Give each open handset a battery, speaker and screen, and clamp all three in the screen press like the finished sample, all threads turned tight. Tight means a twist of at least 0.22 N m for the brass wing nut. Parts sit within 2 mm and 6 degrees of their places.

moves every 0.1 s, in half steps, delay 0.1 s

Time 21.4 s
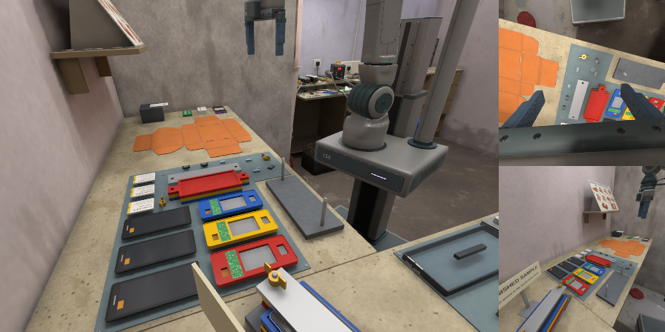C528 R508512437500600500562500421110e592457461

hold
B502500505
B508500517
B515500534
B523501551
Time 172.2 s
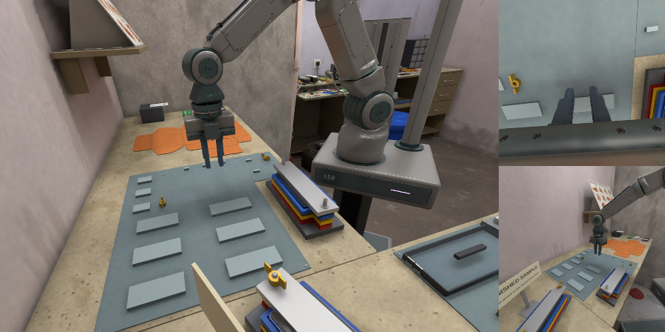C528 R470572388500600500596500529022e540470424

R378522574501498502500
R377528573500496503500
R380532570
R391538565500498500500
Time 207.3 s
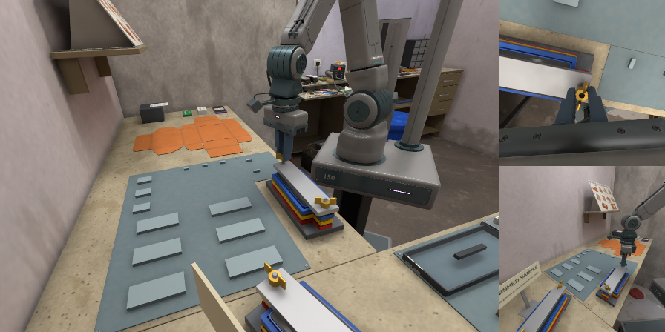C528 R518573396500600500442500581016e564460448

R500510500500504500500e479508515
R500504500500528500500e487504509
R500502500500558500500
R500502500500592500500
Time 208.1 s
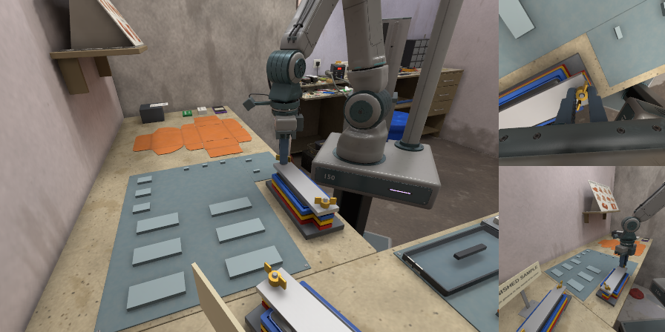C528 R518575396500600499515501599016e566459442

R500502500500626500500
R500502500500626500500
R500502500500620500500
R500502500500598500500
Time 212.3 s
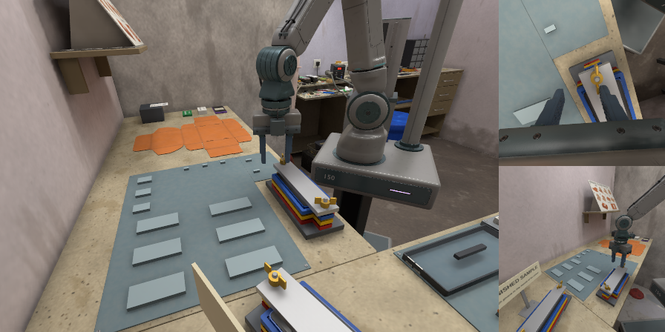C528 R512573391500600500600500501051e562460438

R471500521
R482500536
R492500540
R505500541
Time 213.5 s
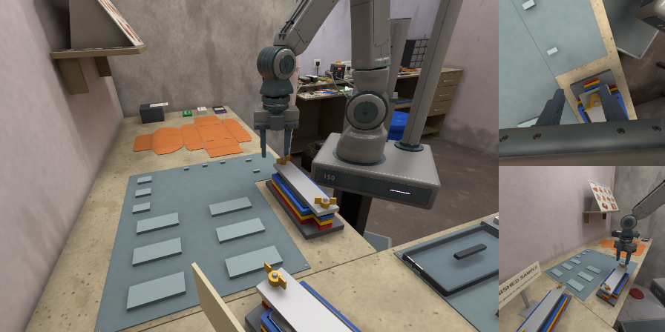C528 R513573401500600500600500501049e570458437

hold
R502484499
R502470499500502500500
R503460498500514500500
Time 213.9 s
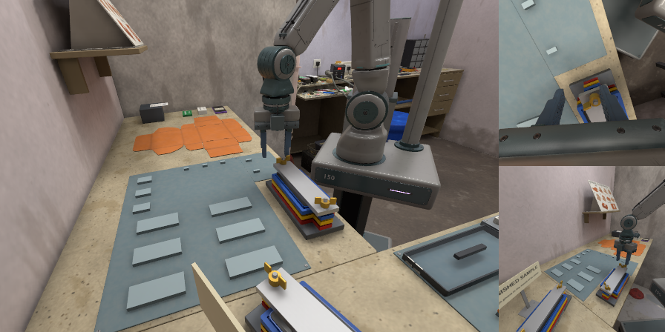C528 R513572401500600500600500501050e571458437

R505464494500532500500
R512480489500558500500
R518500484500578500500
R518518484499582498500
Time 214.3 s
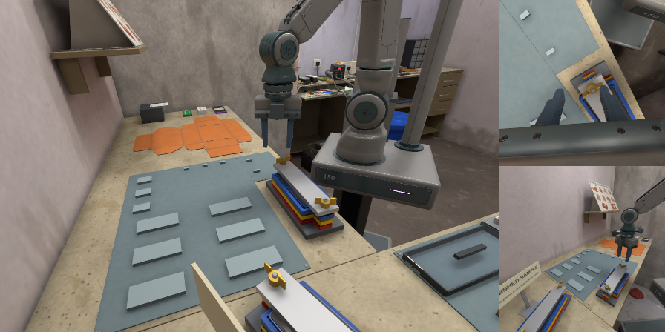C528 R514566399500600500598500480050e579457433

R515528487499572498500
R511536492500550500500
R506540495500530500500e452504523
R503534498500514500500e455506523
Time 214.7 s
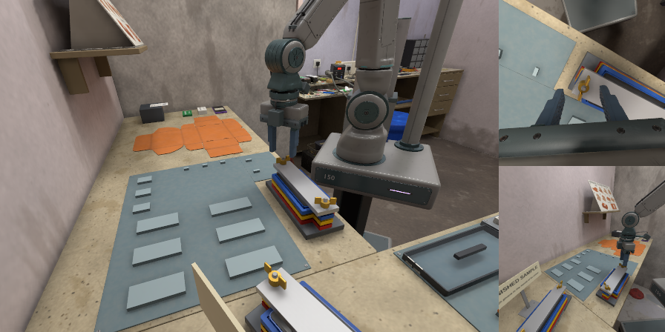C528 R517571396500600500577500436050e576457434

R499522498
R502510499
hold
hold
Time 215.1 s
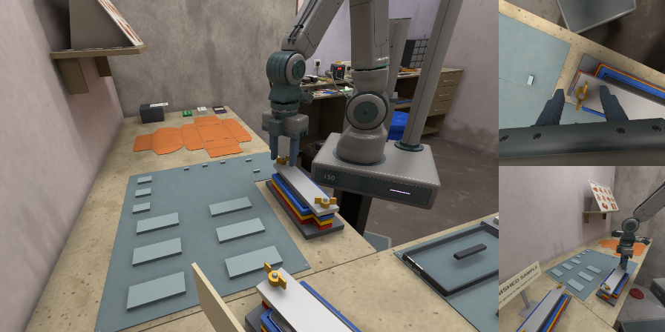C528 R518576396500600500573500432050e569458437

hold
R500500500500500500460
R500500500500500500460
R500500500500500500467
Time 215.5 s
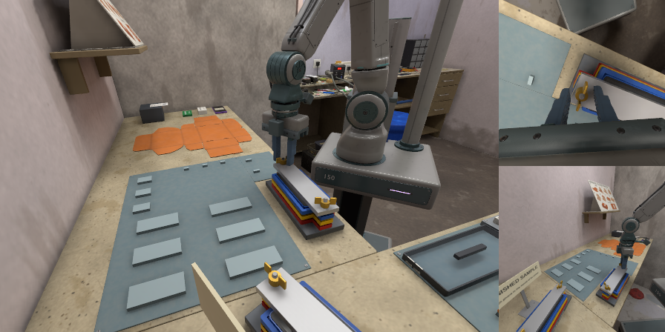C528 R518576396500600500573500432018e569458437

hold
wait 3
Re506498491
Re510498483
hold
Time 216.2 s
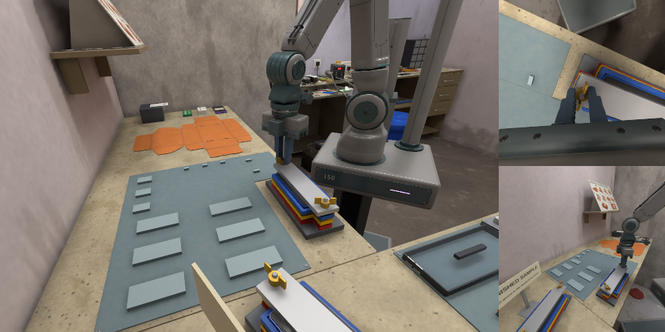C528 R518576396500600500573500432016e569458437

Re508500487
hold
Re508500487
hold
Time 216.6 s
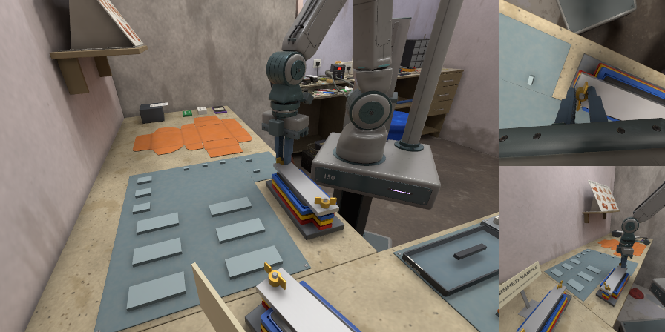C528 R518576396500600500573500432016e571458434

hold
Re506500491
hold
hold
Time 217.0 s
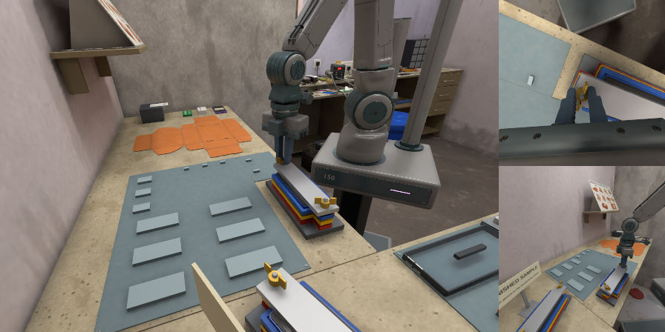C528 R518576396500600500573500432016e572458433

Re504500492
hold
hold
Re504500492
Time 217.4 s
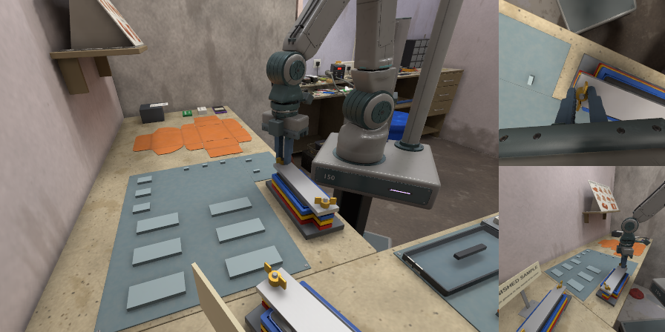C528 R518576396500600500573500432016e573457431

hold
hold
hold
Re506500491
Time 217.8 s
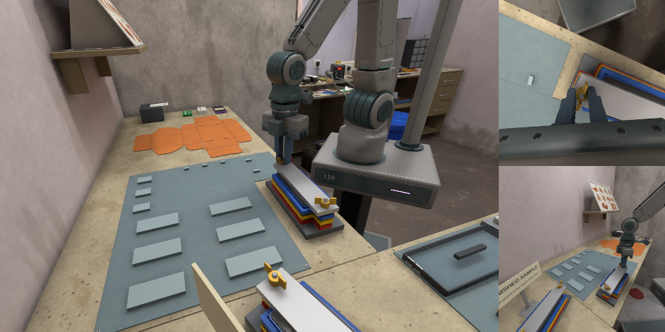C528 R518576396500600500573500432016e573457430

hold
hold
Re506500491
hold
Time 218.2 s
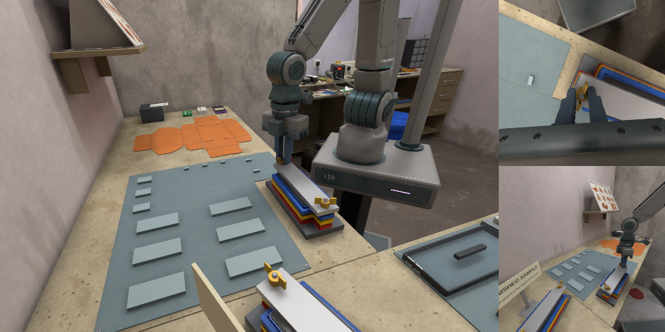C528 R518576396500600500573500432016e574457429

hold
Re506502491
hold
Re508502487
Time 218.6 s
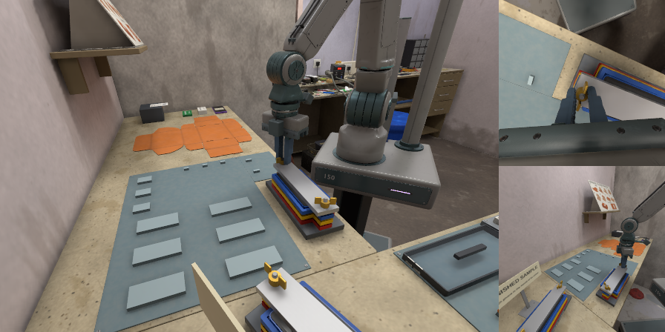C528 R518576396500600500573500432016e575457427

hold
Re508500484
R500500500500504500500
R500500500500528500500e508502484
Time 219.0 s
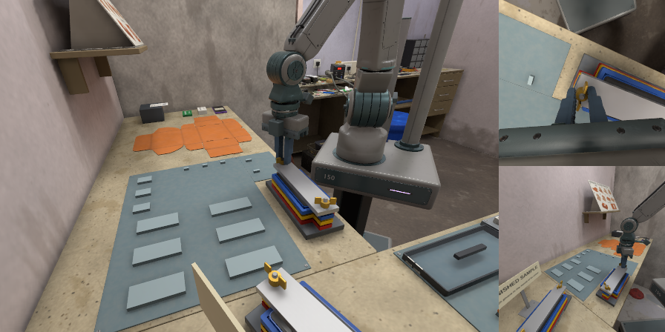C528 R518576396500600500573500432016e576458425

R500500500499560498500
R500500500500592500500
R500500500500612500500
R500500500500622500500
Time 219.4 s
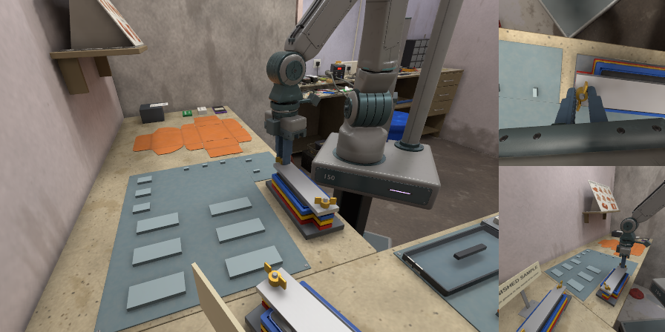C528 R518576396500600500544500410016e578458423

R500500500500626500500e510502483
R500500500500626500500
R500500500500626500500
R500500500500626500500e520508460
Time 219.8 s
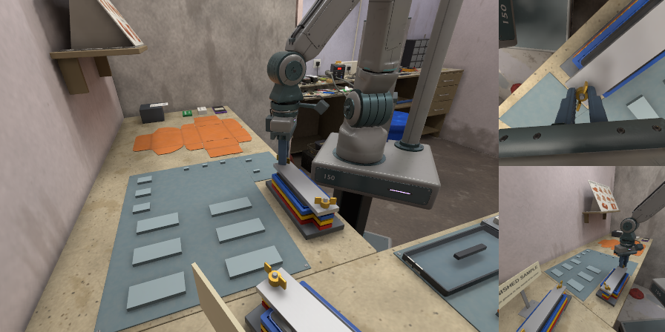C528 R518576396500600500460500408016e579458420

R500500500500626500500
R501500502500624500500
R501500502500624500500
R501500502500626500500
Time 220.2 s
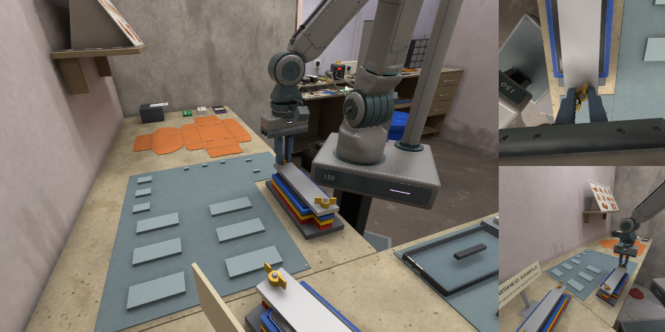C528 R518576396500600499404499471016e584460410

R503500500502626499500
R503500500502624499500
R502498499502620499500
R502498499500598500500
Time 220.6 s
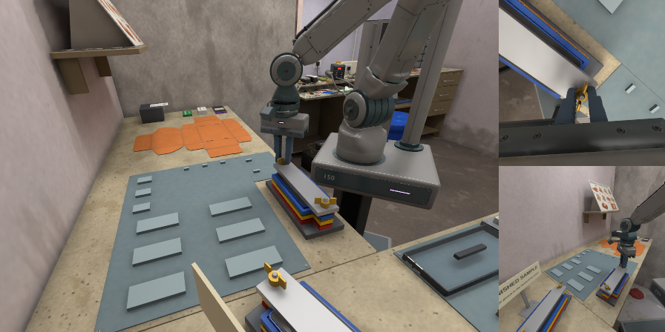C528 R518576396499600499416500555016e590468393

R502498499500570500500
R502498499500538500500
hold
hold
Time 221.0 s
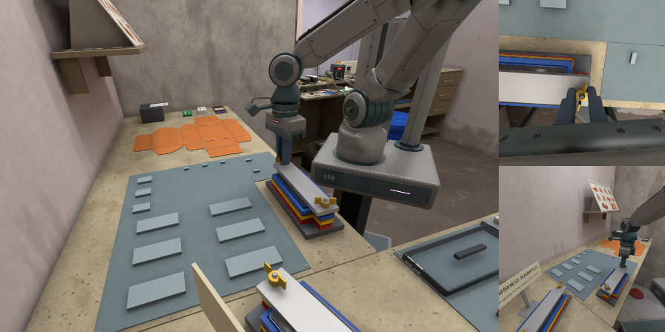C528 R518576396499600499456500590016e594475381

hold
R502498499499498498534
hold
hold
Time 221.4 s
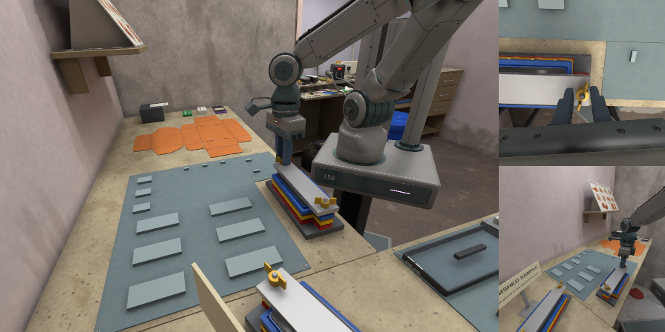C528 R518576396499600499457500590039e594475381

hold
hold
hold
R500502503503472500500
R500502503503442500500
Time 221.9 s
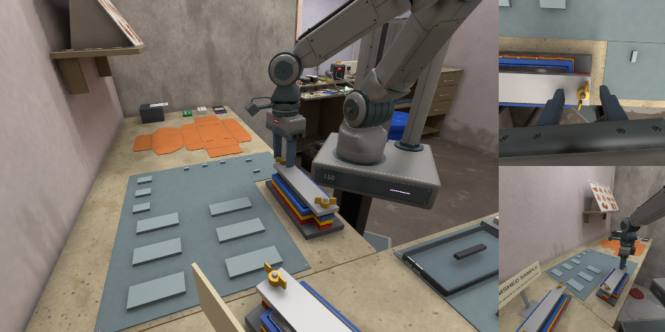C528 R518576396499600499455501589050e594475381

R500500503500412500500
R500498500500392500500
R500498500500382500500
R500500500500380500500
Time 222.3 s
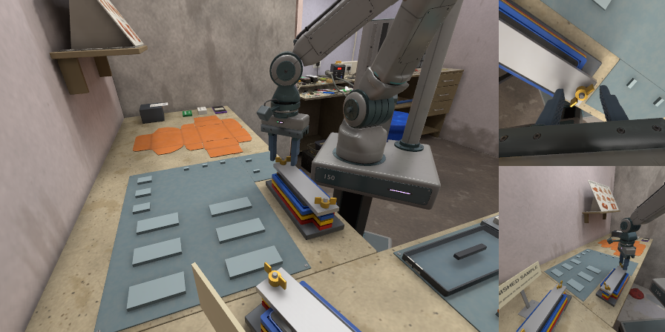C528 R518576396499600500411499545050e591468392

R500500500500380500500
R500500500500380500500
R500500500500382500500
R500500500500382500500
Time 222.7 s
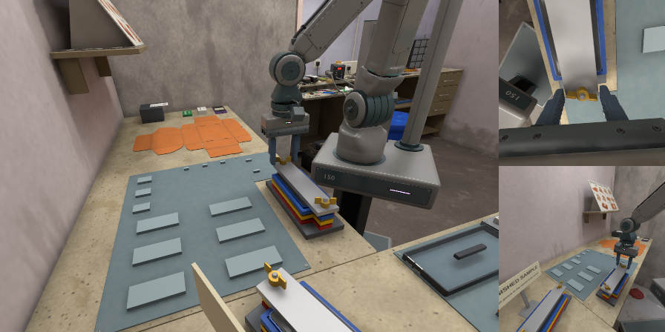C528 R518576396499600500407499463050e585461409

R500500500500382500500
R500500500500380500500
R498500501500380500500
R500500500500380500500
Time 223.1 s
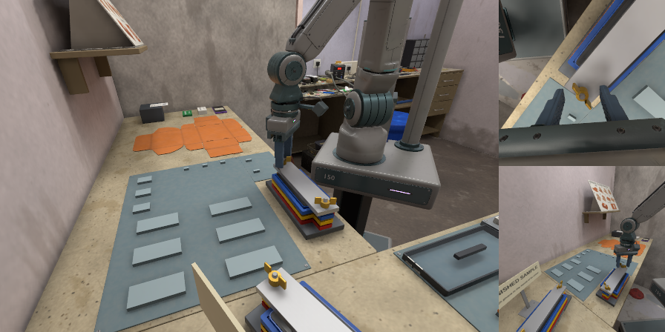C528 R518576396500600499465499407050e579458420

R500500500500382500500
R500500500500382500500
R500500500500380500500
R500500500500380500500
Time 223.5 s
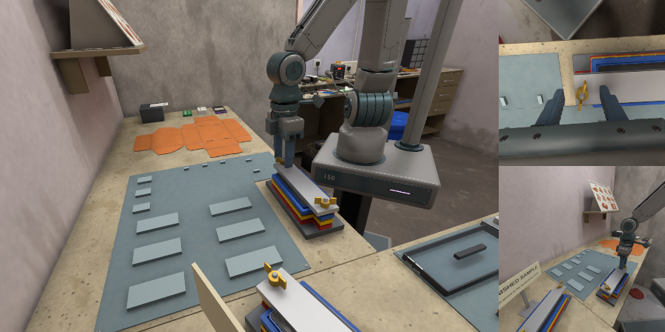C528 R518576396500600499545499411050e577458423

R500500500500380500500
R500498500500380500500
R500498500501380502500
R500500500501380502500
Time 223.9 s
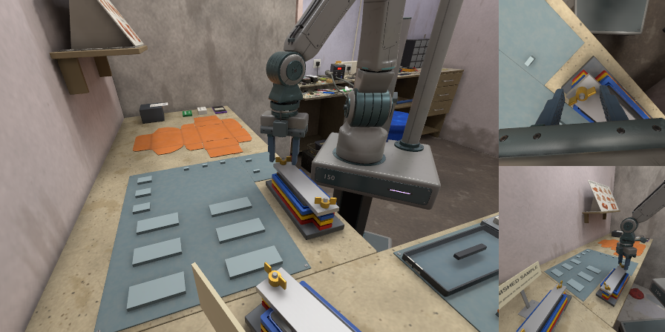C528 R518576396500600499596500474050e576458425

R500502500500380500500
R500500500500380500500
R500500500500380500500
R500500500500380500500
